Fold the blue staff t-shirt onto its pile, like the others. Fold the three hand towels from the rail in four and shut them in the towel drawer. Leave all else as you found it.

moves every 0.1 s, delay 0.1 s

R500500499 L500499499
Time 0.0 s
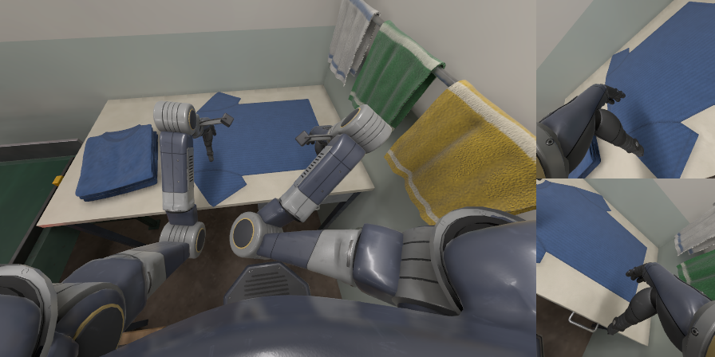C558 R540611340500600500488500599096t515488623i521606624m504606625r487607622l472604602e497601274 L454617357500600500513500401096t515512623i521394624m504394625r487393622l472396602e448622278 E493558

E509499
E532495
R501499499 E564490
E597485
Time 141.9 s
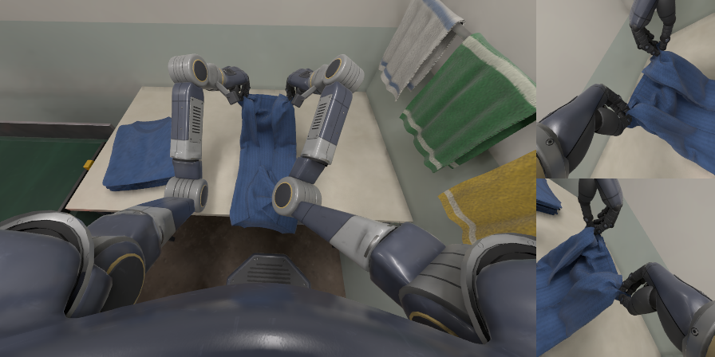C560 R526603389499595532442473577000t516543622i522558626m504558625r487552622l472554609e521600293 L480603391503595532436526428000t515455622i520441626m504445625r487450622l472447609e449610300 E503560

R502499513 L501499513 B485500500
R501499512 L501499513 B486500500
R501499513 L501499513 B486500500
R501499513 L501499513 B486500500
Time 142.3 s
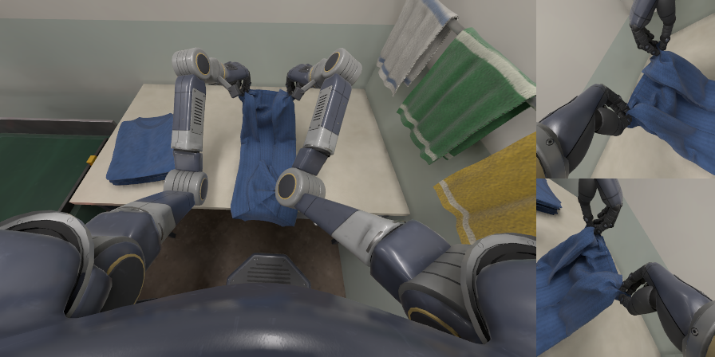C560 R527603396499595533442473577000t516543622i522558626m504558625r487552622l472554609e523597296 L480603398503595532436526428000t515455622i520441626m504445625r487450622l472447609e450607303 E503560

R501499511 L501499511 B487500500
R501499510 L501499510 B487500500
R501499510 L501499510 B488500500
R501499510 L501498510 B489500499
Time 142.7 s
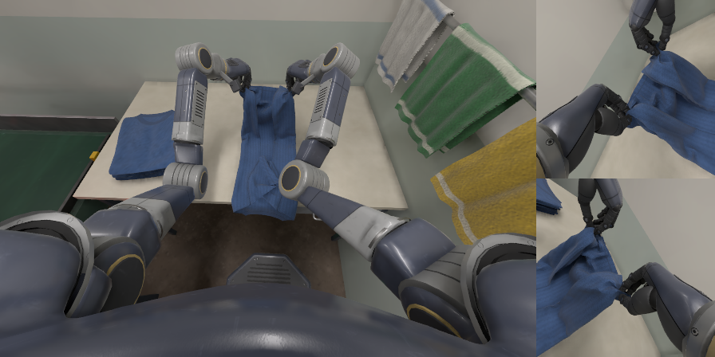C560 R527603401499595533442473577000t516543622i522558626m504558625r487552622l472554609e525594300 L481603403503595532436527428000t515455622i520441626m504445625r487450622l472447609e450603306 E503560

R500499509 L501499509 B490500499
R501500508 L501500509 B490500500
R501499507 L501499507 B491500500
R501498506 L501498506 B492500500
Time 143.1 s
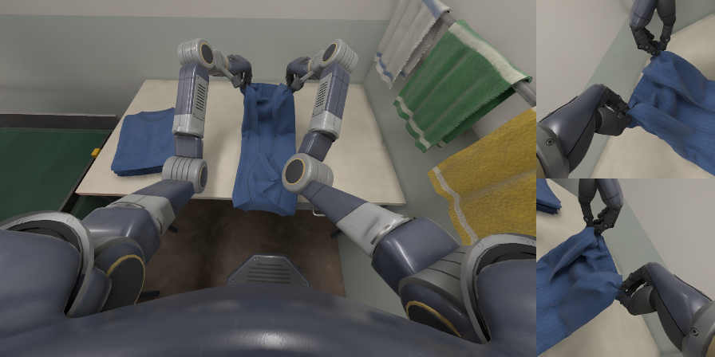C560 R527604405499595532442473577000t516543622i522558626m504558625r487552622l472554609e526592302 L481603407503595532436526428000t515455622i520441626m504445625r487450622l472447609e450601308 E503560

R501498506 L500498506 B493500500
R501500505 L500500505 B494500500
R501499504 L501500504 B494500500
R500499504 L501499503 B495500500
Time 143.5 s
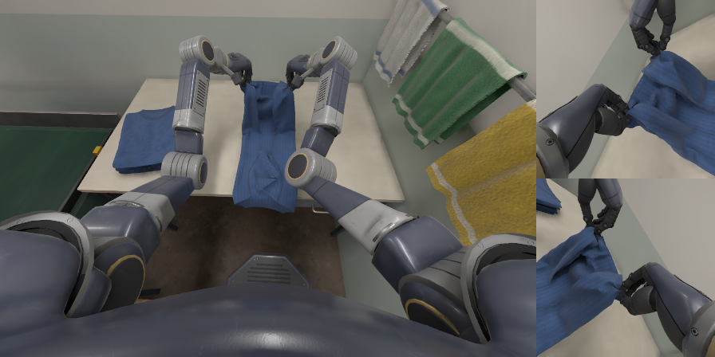C560 R527603408499595533442473577000t516543622i522558626m504558625r487552622l472554609e528589304 L481603411503595532436527428000t515455622i520441626m504445625r487450622l472447609e451598310 E503560

R500499502 L500498502 B496500500
R501499501 L500499501
B498500500
L501499500
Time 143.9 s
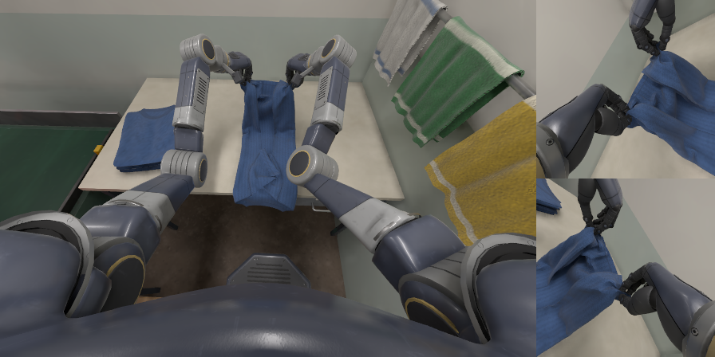C560 R527603410499594533442473577000t516543622i522558626m504558625r487552622l472554609e529588304 L481603412503595532436527428000t515455622i520441626m504445625r487450622l472447609e451597311 E503560

hold
R500499498
hold
L500500499
hold
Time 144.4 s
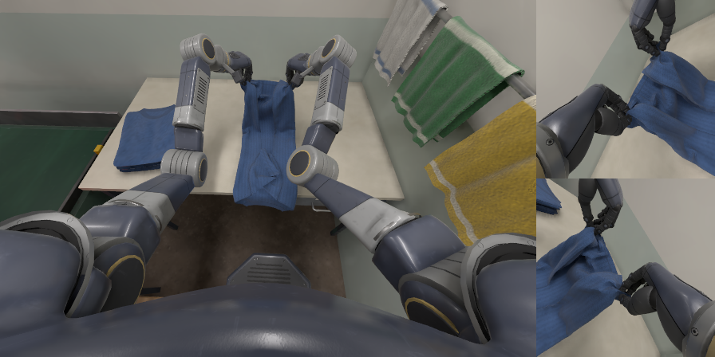C560 R527603410499594533442473577000t516543622i522558626m504558625r487552622l472554609e529588304 L481603412503595532436527428000t515455622i520441626m504445625r487450622l472447609e451597311 E503560

hold
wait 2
R498498501 L499498499
R496496501500499500500 L497496499
R498492496501499500500 L497493494501499499500
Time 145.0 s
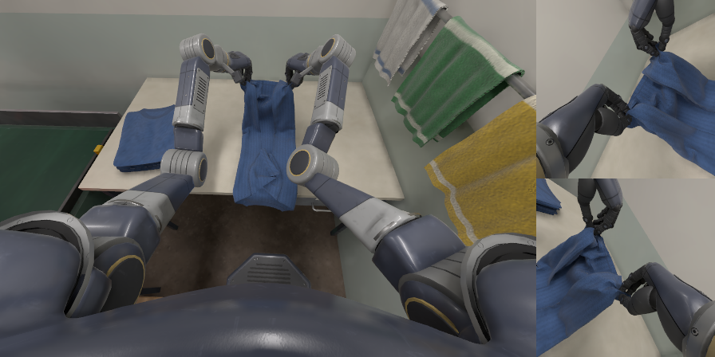C560 R526603410499595533441473576000t516543622i522558626m504558625r487552622l472554609e529587305 L480603412503595532436527428000t515455622i520441626m504445625r487450622l472447609e451597311 E503560

R500489489502500500500 L499489488502499499500
R499486482502500500500 L500485482503500500500
R499483478503500500500 L500483478503500500500
R500481476503500500500 L499482476502500500500
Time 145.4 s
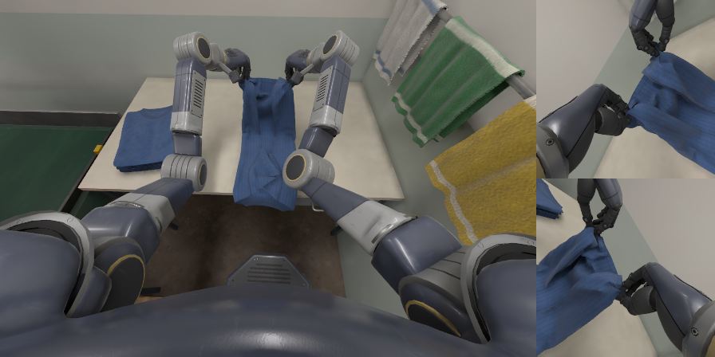C560 R526597404499593536441470575000t516543622i522558626m504558625r487552622l472554609e525591301 L480597405503593536437530429000t515455622i520441626m504445625r487450622l472447609e450601308 E503560

R500482475503500500500 L499482475502500500500
R500487474502501500500 L500487474503500500500
R500494473502501500500 L500493473503500500500
R500503473503500500500e492516483 L500503473502500500500
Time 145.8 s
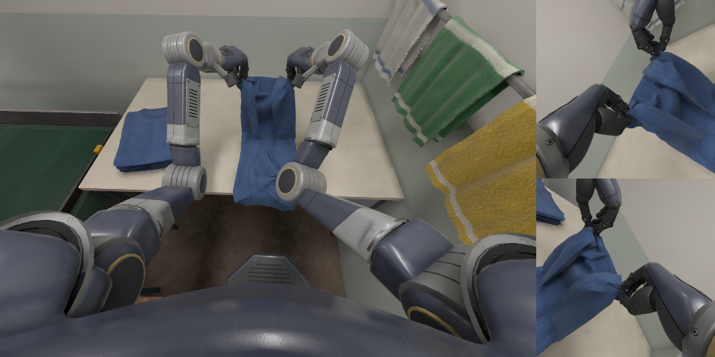C560 R526591393499592540442467575000t516543622i522558626m504558625r487552622l472554609e522596296 L479591395504591540437533430000t515455622i520441626m504445625r487450622l472447609e449607304 E503560

R500512474503500500500 L500511474502499500500
R500515475502500500500 L500515475503499500500
R500516476502500500500 L499516476503500500500
R500516478502500500500 L499516478502500500500
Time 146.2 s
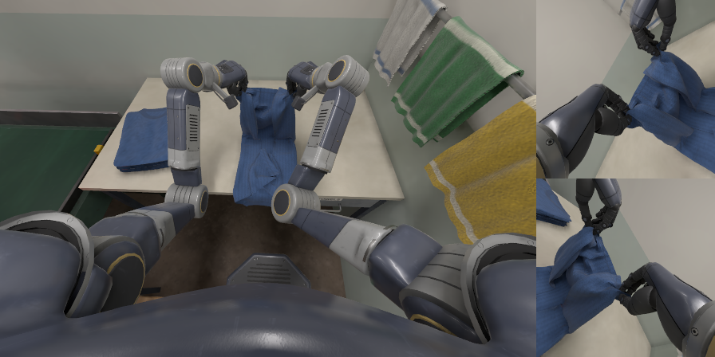C560 R525598382499590544442464573000t516543622i522558626m504558625r487552622l472554609e520606286 L479598384503590544438536431000t515455622i520441626m504445625r487450622l472447609e449617293 E503560

R500515479503501500500 L500515479502500500500
R500515480503501500500 L500515480503500500500
R500515480502500500500 L500515480503500500500
R500514481502500500500e504516477 L500514481502500500500
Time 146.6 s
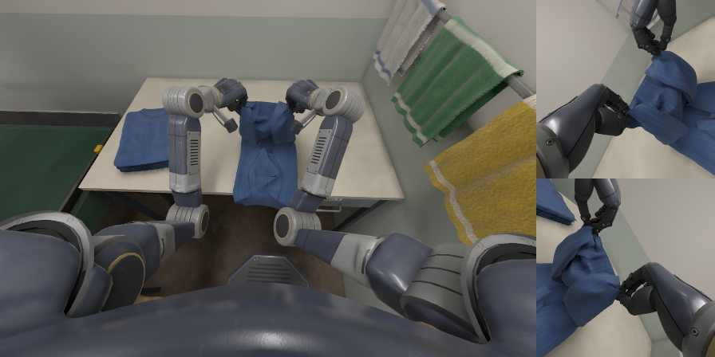C560 R525605374500588548443461572000t516543622i522558626m504558625r487552622l472554609e522615275 L479605375503588548438539432000t515455622i520441626m504445625r487450622l472447609e449624282 E503560

R500514481503500500500e505515476 L500514481502499500500
R500514482503500500500 L500513482503499500500
R500514483502500500500 L500513482503500500500
R501514483502501500500 L500514483503500500500
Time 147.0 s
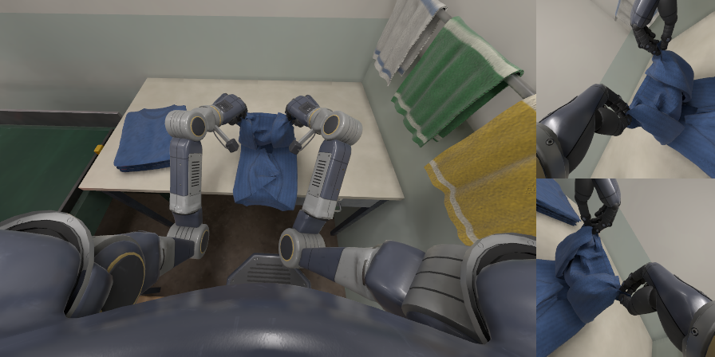C560 R525611367500586551443458570000t516544622i522558626m504558625r487552622l472554609e526622264 L478611368503586552438542433000t515455622i520441626m504445625r487450622l472447609e449629270 E503560

R501514483503501500500t502522489 L500514484503500500500
R500514483503500500500 L500514484502500500500
R500514484503500500500 L500513484502500500500
R500514484503500500500 L499513484503500500500
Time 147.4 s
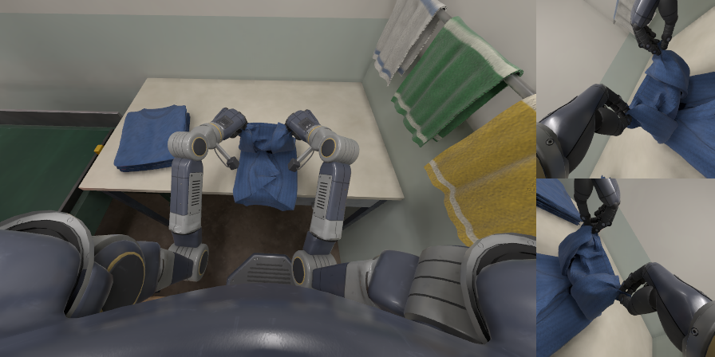C560 R525617360501583555443455569000t516544622i522558626m504558625r487552622l472554609e535629252 L478617361503584555439545435000t515455622i520441626m504445625r487450622l472447609e450632258 E503560

R500513484502500500500 L499514484503499500500
R500514484502501500500 L500514484503499500500
R500514484503501500500 L500514484503500500500
R500514484503500500500 L500514484503500500500
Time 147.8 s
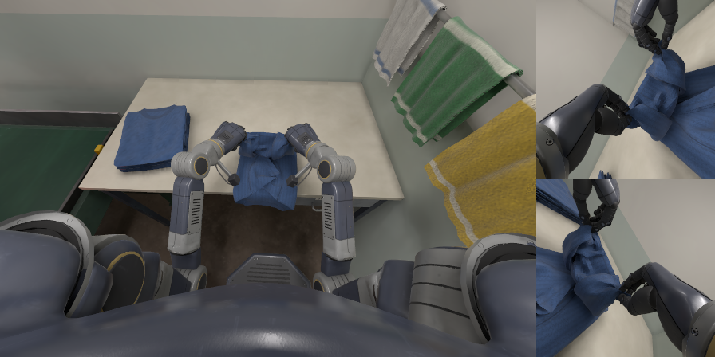C560 R525623353501581559444452567000t516544622i522558626m504558625r487552622l472554609e550632241 L478623355503581559439548437000t515455622i520441626m504445625r487450622l472447609e451633244 E503560

R500514485503500500500 L500514485503500500500
R500512487502500500500 L500512487502500500500
R499510489502500500500 L499510489501499499500
R499507492 L499507492501499500500
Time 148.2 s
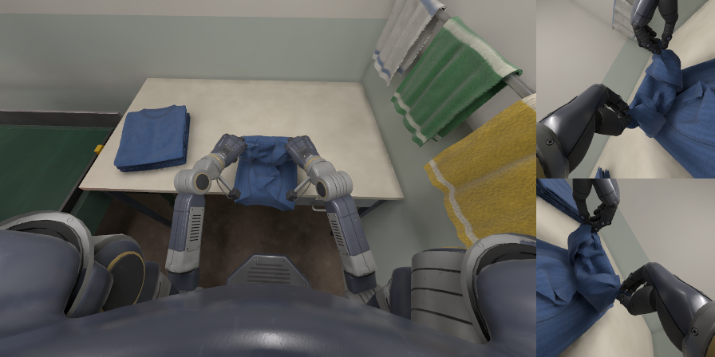C560 R525629348501579562444450566000t516544622i522558626m504558625r487552622l472554609e566632234 L478629350503579561440550438000t515455622i520441626m504445625r487450622l472447609e452631233 E503560

R499504495 L500504495501500500500
hold
hold
hold
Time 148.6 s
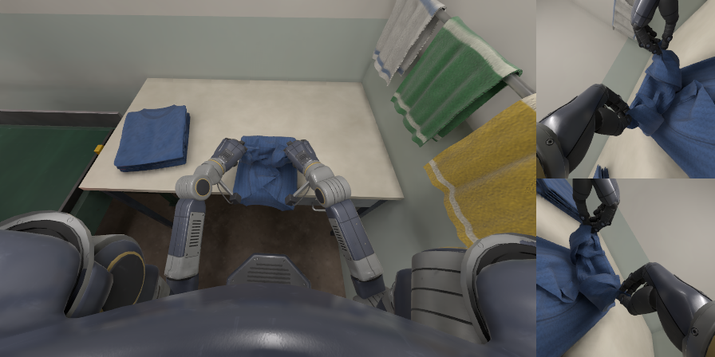C560 R525630347501579562444450565000t516544622i522558626m504558625r487552622l472554609e569631233 L478630349503578562440551438000t515455622i520441626m504445625r487450622l472447609e452631231 E503560

hold
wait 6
R503500495501500500500 L497500496
R505502492 L495501492501500500500
R504505490501500500500 L497505490
